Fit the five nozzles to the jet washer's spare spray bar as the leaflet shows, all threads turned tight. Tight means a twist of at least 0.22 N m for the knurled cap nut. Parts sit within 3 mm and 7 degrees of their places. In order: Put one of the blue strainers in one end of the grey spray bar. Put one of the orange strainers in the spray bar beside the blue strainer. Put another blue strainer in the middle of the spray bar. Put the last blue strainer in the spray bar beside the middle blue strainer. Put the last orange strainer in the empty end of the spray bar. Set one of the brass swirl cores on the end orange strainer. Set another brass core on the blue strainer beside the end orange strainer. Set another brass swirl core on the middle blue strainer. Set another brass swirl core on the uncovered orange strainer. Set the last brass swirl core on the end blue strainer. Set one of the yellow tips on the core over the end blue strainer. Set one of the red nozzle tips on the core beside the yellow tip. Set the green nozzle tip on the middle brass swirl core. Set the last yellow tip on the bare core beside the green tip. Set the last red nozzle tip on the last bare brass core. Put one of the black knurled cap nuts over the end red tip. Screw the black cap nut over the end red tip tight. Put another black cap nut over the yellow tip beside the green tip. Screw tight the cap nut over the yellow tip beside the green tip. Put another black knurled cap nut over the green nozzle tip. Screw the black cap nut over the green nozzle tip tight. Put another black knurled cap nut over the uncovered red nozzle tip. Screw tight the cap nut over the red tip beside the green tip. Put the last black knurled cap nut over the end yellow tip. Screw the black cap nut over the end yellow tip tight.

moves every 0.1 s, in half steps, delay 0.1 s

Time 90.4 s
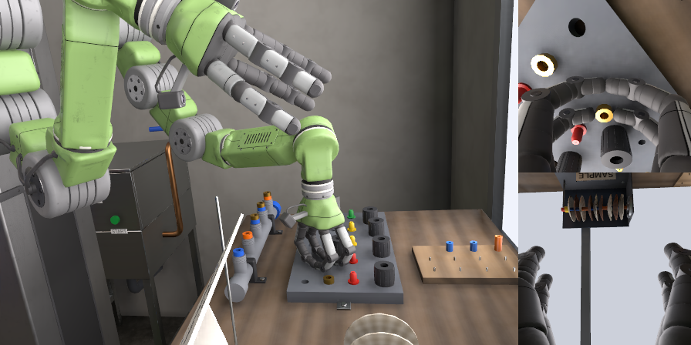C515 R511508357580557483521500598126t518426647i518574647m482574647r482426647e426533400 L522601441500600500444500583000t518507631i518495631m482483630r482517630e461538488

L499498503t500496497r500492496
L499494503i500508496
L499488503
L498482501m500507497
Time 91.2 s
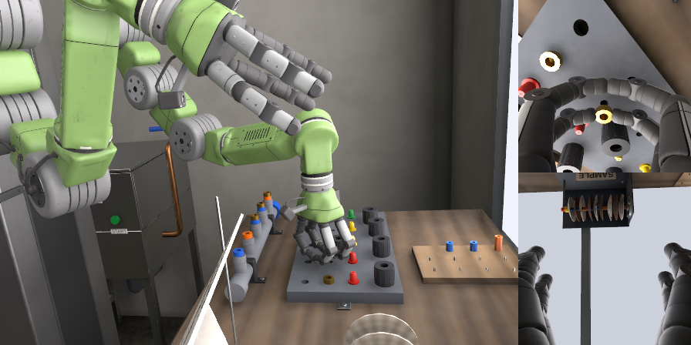C515 R511508357580557483521500598126t518426647i518574647m482574647r482426647e426533400 L522596441501600500444500583000t518508630i518496630m482484629r482515629e461538488

L473448508t500497498i500505497m500505498r500496498
L449448511t500500499i500501499m500502500r500499500
L422454515
L400466520
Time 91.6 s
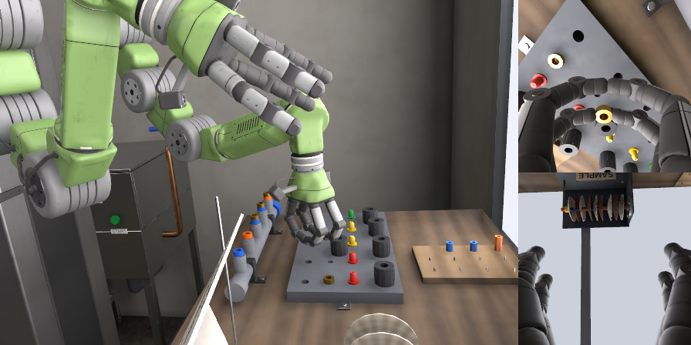C515 R511509357580557483521500598126t518426647i518574647m482574647r482426647e426533400 L517587442501600500444501583000t518508630i518496630m482484630r482516630e457539490

L390474521m500502499
L397486521
L407494519t500499500
L425500517
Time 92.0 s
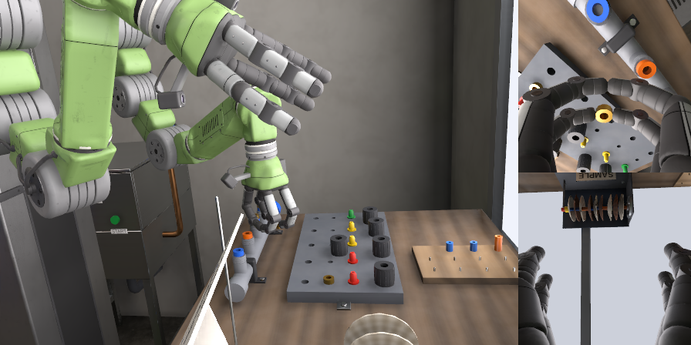C515 R511508357580557483521500598126t518426647i518574647m482574647r482426647e426533400 L493581447502600499444501583000t518509630i518496630m482483630r482516630e440545500

L442502512
L462506508
L479506506
L489504504i500502499
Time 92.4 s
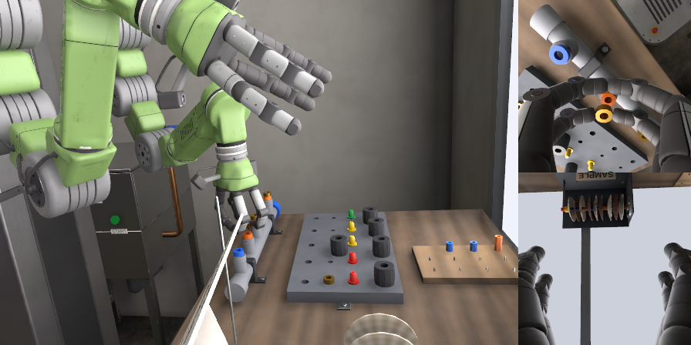C515 R511508357580557483521500598126t518426647i518574647m482574647r482426647e426533400 L483581449501600500444501583000t518509630i518496630m482483630r482516630e435546503

L495500504501500502500
hold
hold
Lt500498499
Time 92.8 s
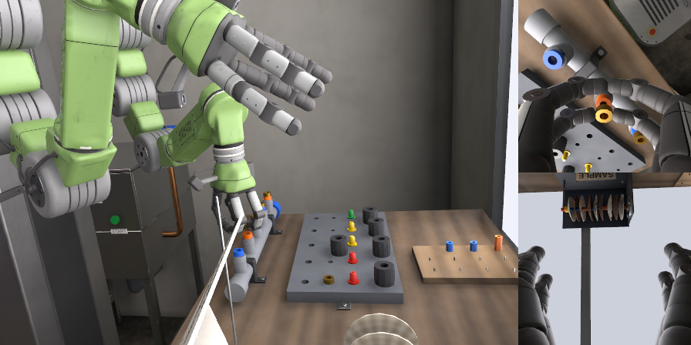C515 R511508357580557483521500598126t518426647i518574647m482574647r482426647e426533400 L482582449500600500444500583000t518509630i518496630m482483630r482516630e435546504

Li500503499
L498500501
L500502500
L500504500
L499506503
L497506503i500502498
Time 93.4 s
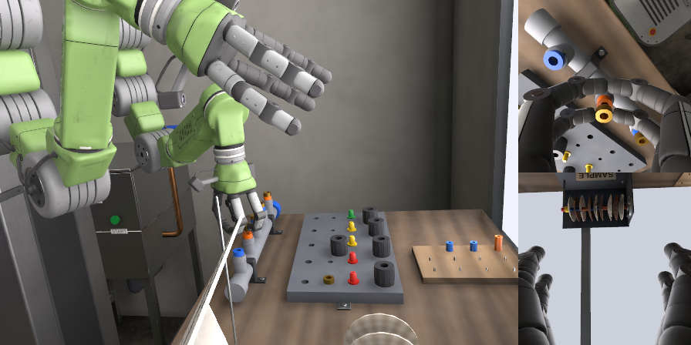C515 R511508357580557483521500598126t518426647i518574647m482574647r482426647e426533400 L482582449500600500444500583000t518509630i518496630m482483630r482516630e435547503

L499506503e499498503
L499508503e499496503
Re498500501 L499508503i500502499e497496503
L497506503
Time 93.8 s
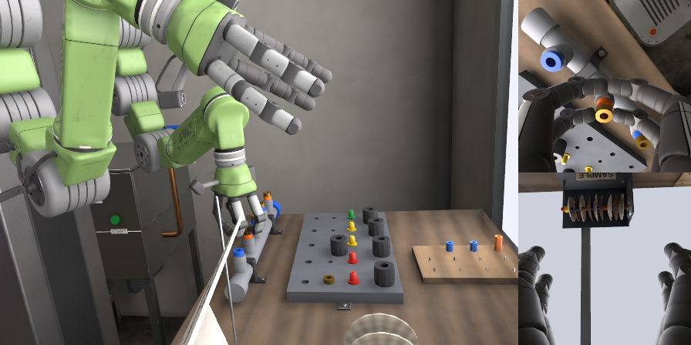C515 R511508357580557483521500598126t518426647i518574647m482574647r482426647e426533400 L482584449500600500444500583000t518509630i518496630m482483630r482516630e434546504

L499502503
hold
hold
hold
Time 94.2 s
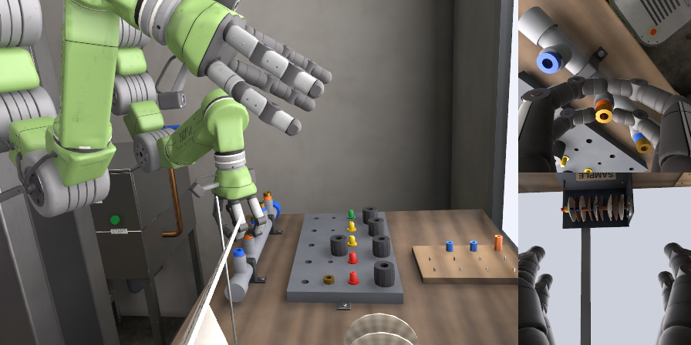C515 R511508357580557483521500598126t518426647i518574647m482574647r482426647e426533400 L482585449500600500444500583000t518509630i518496630m482483630r482516630e434546504

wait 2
Lt500499499i500501499
Lt500505500i500495500m500498500r500502500
Lt500514502i500483501m500493500r500508500
Lt500518501i500478501m500490501r500511501
Lm500491500
Li500490500r500505500
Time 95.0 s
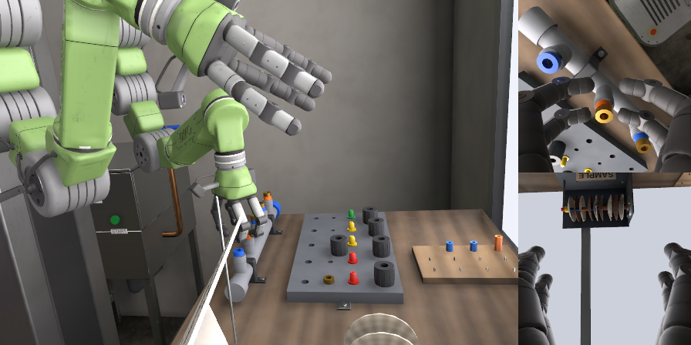C515 R511508357580557483521500598126t518426647i518574647m482574647r482426647e426533400 L482585449500600500444500583034t518526631i518476631m482475631r482526631e434546504

L498496501
L498492501
L499484503
L503476501500502500500
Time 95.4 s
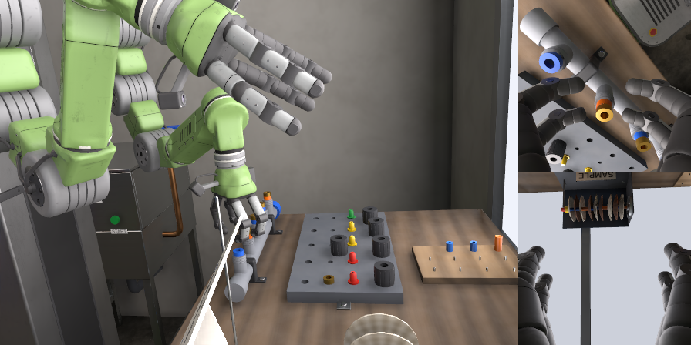C515 R511509357580557483521500598126t518426647i518574647m482574647r482426647e426533400 L482583449500600500444500583040t518528631i518472631m482472630r482528631e434546504

L518478491500514500500
L536486477500526500500
L557494465500538500500
L572500455500546500500
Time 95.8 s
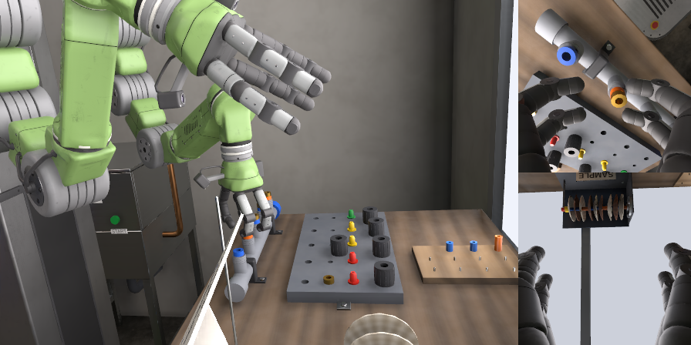C515 R511508357580557483521500598126t518426647i518574647m482574647r482426647e426533400 L489580444500600501460499591040t518528631i518472631m482472630r482528631e440542498

L587506447497550499500
L593510442497550499500
L588518446497552499500
L578524452497552499500
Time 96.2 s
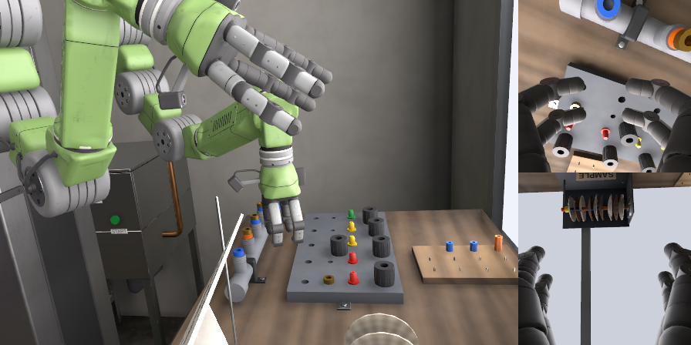C515 R511509357580557483521500598126t518426647i518574647m482574647r482426647e426533400 L508583432499600501496499600040t518528631i518472631m482472630r482528631e455535485

L559530464497550497500
L540532476497548497500
L520530490499540498500
L507520497499530498500
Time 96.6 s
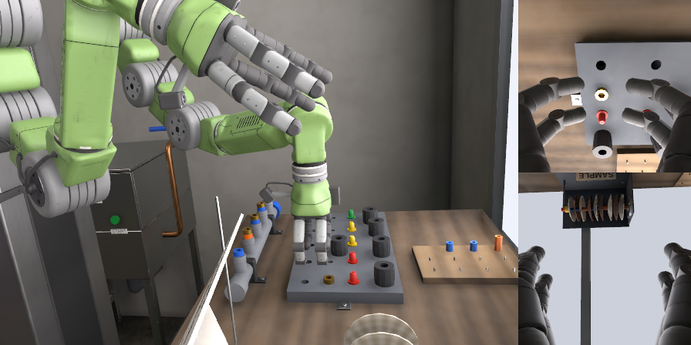C515 R511509357580557483521500598126t518426647i518574647m482574647r482426647e426533400 L518590426499600501529499596040t518528631i518472631m482472630r482528631e463529479

L500510500497516499500
L498502501497506499500
hold
hold
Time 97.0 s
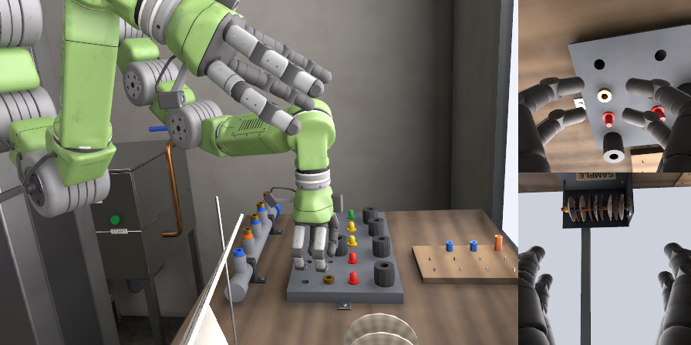C515 R511508357580557483521500598126t518426647i518574647m482574647r482426647e426533400 L518591426499600500537500593040t518528631i518472631m482472630r482528631e463530479

Re508506493 L499512503t500495500i500503500m500502501r500497500e500516500
L497524503t500493500i500505500m500505501r500495500
L497532503i500505500m500505500r500495500
L498530501499500498500i500505500m500505500r500495500
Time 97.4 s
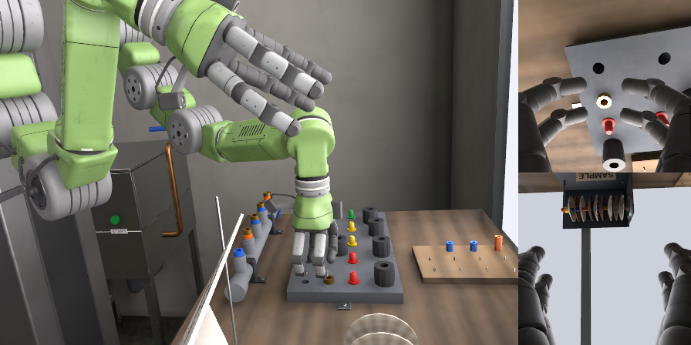C515 R511508357580557483521500598126t518426647i518574647m482574647r482426647e427534399 L518596426499600500537500593030t518522631i518476631m482476631r482524630e462532480

L497528503i500505500m500505500r500495500
L497520503t500499500i500505500m500505500r500495500
L499512503t500498500i500505500m500505500r500495500
L499508503t500497500i500505500m500505500r500495500
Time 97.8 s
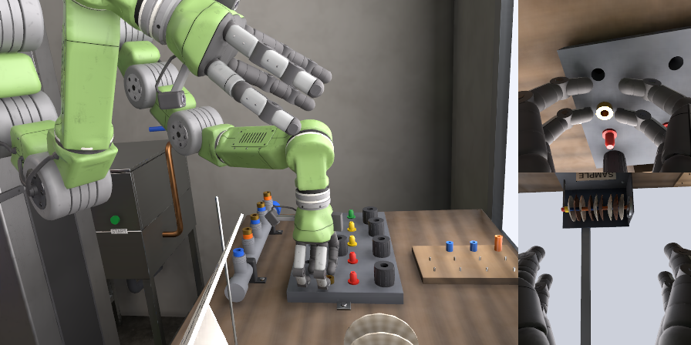C515 R511508357580557483521500598126t518426647i518574647m482574647r482426647e427534399 L518601426500600500537500593022t518520631i518482631m482482631r482518630e462533480

L499502503t500496500i500505500m500505500r500495500
Lt500496500i500505500m500501500r500499500
Lt500496500i500505500r500501500
Lt500496500i500505500
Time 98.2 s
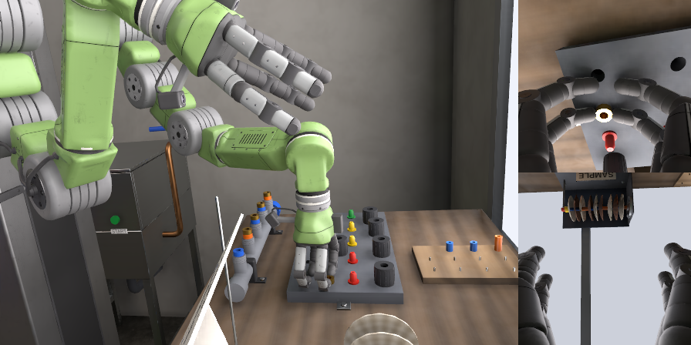C515 R511508357580557483521500598126t518426647i518574647m482574647r482426647e427534399 L518601426500600500537500593011t518515631i518488631m482483631r482516631e462533480

Lt500496500i500505500
Lt500496500i500505500
Lt500496500i500505500
Lt500497500
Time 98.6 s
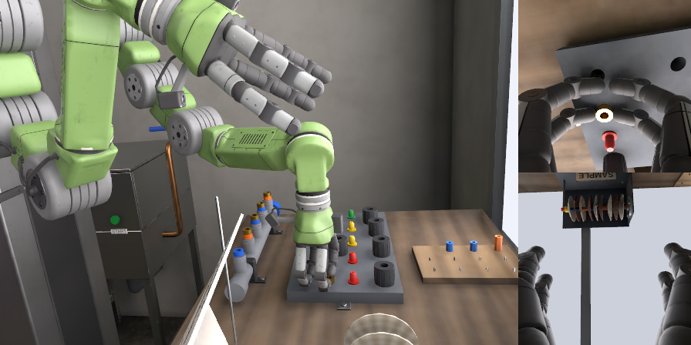C515 R511508357580557483521500598126t518426647i518574647m482574647r482426647e427534399 L518601426500600500537500593000t518510631i518494631m482484631r482517631e462533480

Lt500497500
Lt500497500
Lt500496500
Lt500496500
Lt500500499i500503499m500503499r500497499
Lt500499497i500506496m500506497r500494497
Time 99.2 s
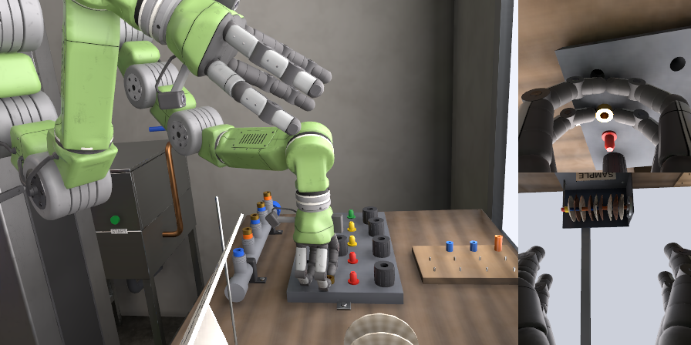C515 R511508357580557483521500598126t518426647i518574647m482574647r482426647e427534399 L518601426500600500537500593000t518507631i518494631m482483631r482517631e462533480

Lt500497496i500509494m500509495r500491495
Lr500492496
hold
L499496503
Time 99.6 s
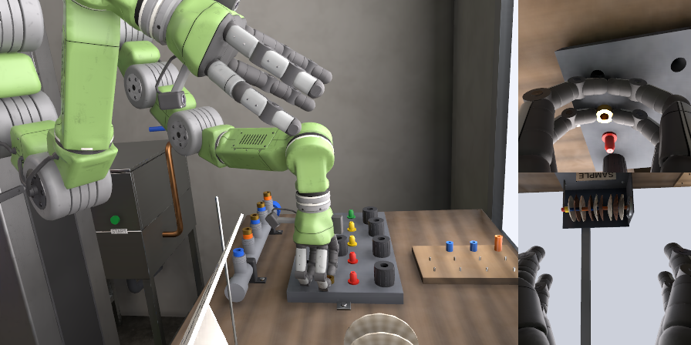C515 R511509357580557483521500598126t518426647i518574647m482574647r482426647e427534399 L518601426500600500537500593000t518508629i518496629m482485630r482515630e462533480

L499492503
L498488501t500496498
L498484501
L497480503
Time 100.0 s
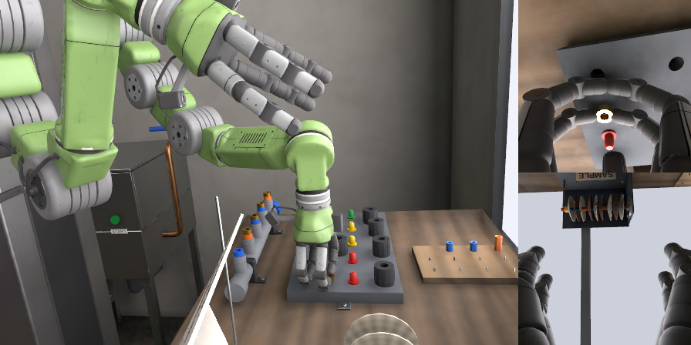C515 R511508357580557483521500598126t518426647i518574647m482574647r482426647e427534399 L518600426500600500537500593000t518508630i518496629m482485630r482515630e462533480

L497472503
L497464503
L489454504
L474448506t500499500i500502500m500502500r500498500
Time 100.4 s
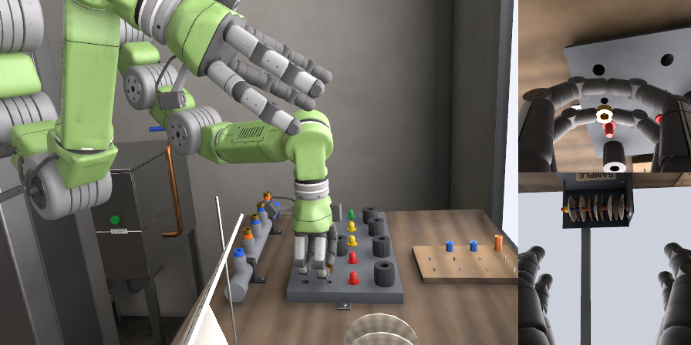C515 R511508357580557483521500598126t518426647i518574647m482574647r482426647e427534399 L518593426500600500537500593000t518508630i518496629m482485630r482515630e461533480

L449450511t500500499
L423454517t500500499i500502499
L401464522t500499499
L390474521
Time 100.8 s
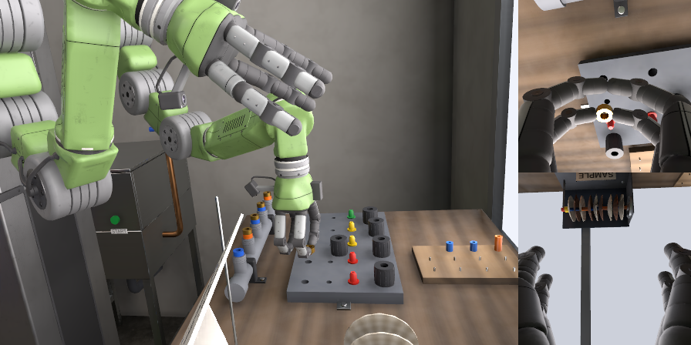C515 R511509357580557483521500598126t518426647i518574647m482574647r482426647e427534399 L506583429501600499537500593000t518509630i518496630m482485631r482516631e451538486

L395486522
L407494519
L425500517
L443502514
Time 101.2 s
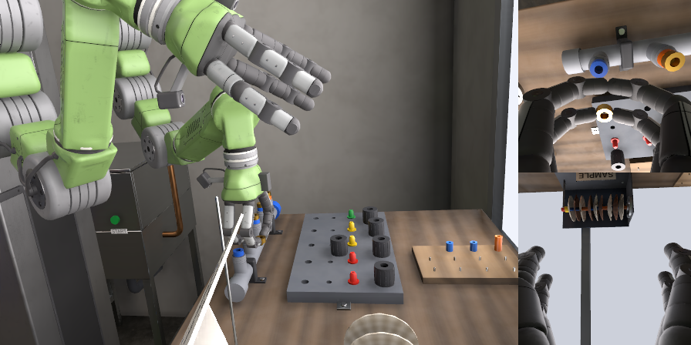C515 R511508357580557483521500598126t518426647i518574647m482574647r482426647e427534399 L485580433501600499537500593000t518509630i518496630m482485631r482516631e440542493

L462504508
L479506506
L491504504
hold
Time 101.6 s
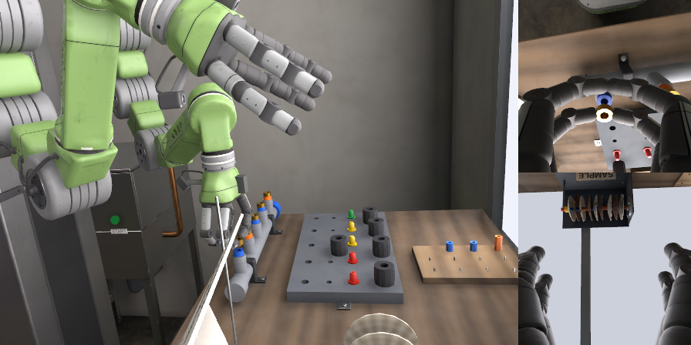C515 R511508357580557483521500598126t518426647i518574647m482574647r482426647e427534399 L478581434501600500537500593000t518509630i518496630m482485631r482516631e437543495

hold
hold
hold
L499502503
L499504503
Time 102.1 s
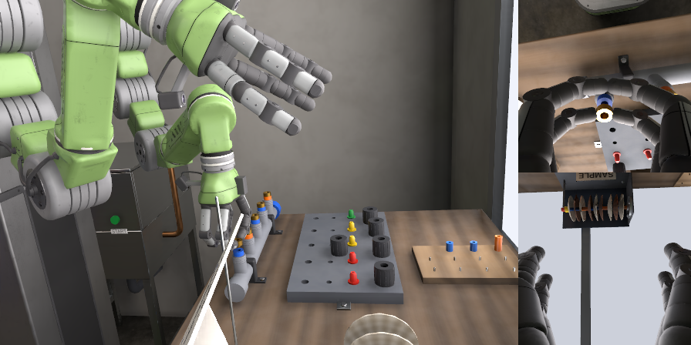C515 R511508357580557483521500598126t518426647i518574647m482574647r482426647e427534399 L478582434500600500537500593000t518509630i518496630m482485631r482516631e437544495

L499504503
L498504501
L498506501
L499508503
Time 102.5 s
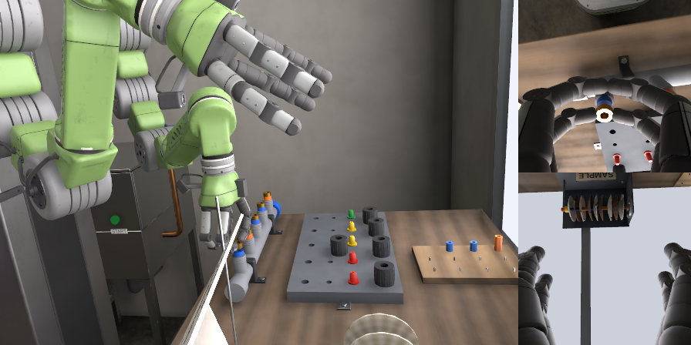C515 R511508357580557483521500598126t518426647i518574647m482574647r482426647e427534399 L478583434500600500537500593000t518509630i518496630m482485631r482516631e437544495

L499508503
L499506503
hold
hold
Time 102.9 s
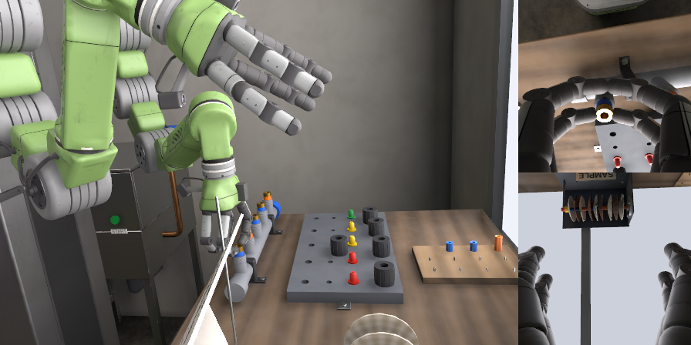C515 R511508357580557483521500598126t518426647i518574647m482574647r482426647e427534399 L478585434500600500537500593000t518509630i518496630m482485631r482516631e437545495

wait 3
Li500501499
L499500503500498500500t500503500i500496500m500500499r500500499
Lt500511501i500486501m500494500r500505500
L498498501500500500500t500515501i500480501m500491500r500508500
Lm500492500r500508500
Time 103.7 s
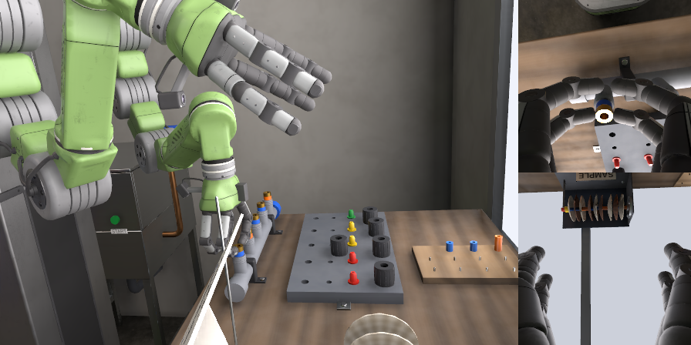C515 R511508357580557483521500598126t518426647i518574647m482574647r482426647e427534399 L478585434500600500536500593019t518519631i518484631m482480630r482520630e437545495

Lt500506500m500495500r500505500
L499496503
L499492503
L499484503
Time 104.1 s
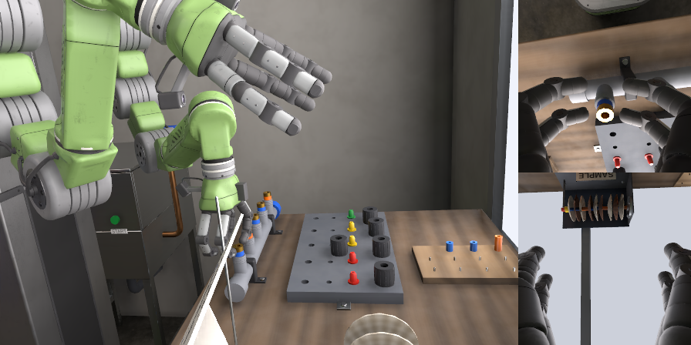C515 R511508357580557483521500598126t518426647i518574647m482574647r482426647e427534399 L478584434500600500536500593034t518525631i518475631m482475630r482525630e437545495

L499474503
L499470503
L499472503
L499478503
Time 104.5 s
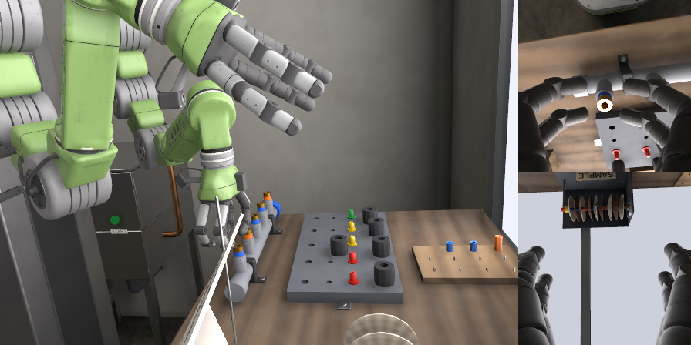C515 R511508357580557483521500598126t518426647i518574647m482574647r482426647e427534399 L478579434500600500536500593034t518525631i518475631m482475630r482525630e437542495

L498482501
hold
L499496503
hold
